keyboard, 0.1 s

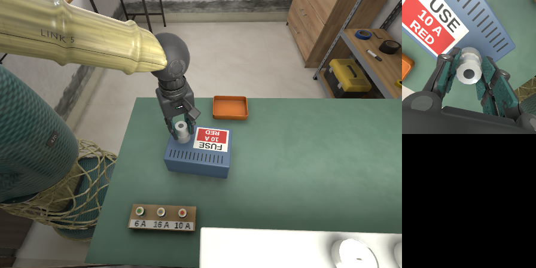R -70 447 326, 0 100 0, -92 0 -38, 36. Camera 599, -2 83 56, 100 3 0

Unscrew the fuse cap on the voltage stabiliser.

> x9
